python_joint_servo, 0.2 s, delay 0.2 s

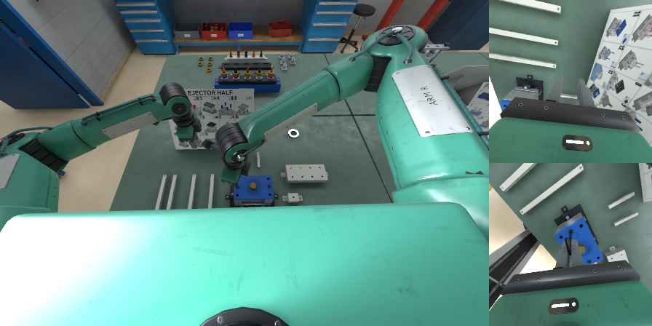R joints 93 12 -111 124 -98 71 -137, 351 21 222, -1 1 -100, 94 -35 -1, 5. L joints 63 44 -74 112 70 -94 154, 521 189 213, 1 0 -100, 100 -2 1, 30. Torso joints 826. Base. Head -2 61. Camera 122 0 749, 48 -1 -88, -3 -100 0
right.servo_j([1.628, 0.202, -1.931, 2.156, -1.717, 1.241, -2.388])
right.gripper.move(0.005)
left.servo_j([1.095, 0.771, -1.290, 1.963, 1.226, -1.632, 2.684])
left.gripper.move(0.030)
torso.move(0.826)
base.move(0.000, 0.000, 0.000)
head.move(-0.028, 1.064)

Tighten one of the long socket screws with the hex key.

right.servo_j([1.611, 0.182, -1.942, 2.137, -1.728, 1.258, -2.262])
right.gripper.move(0.000)
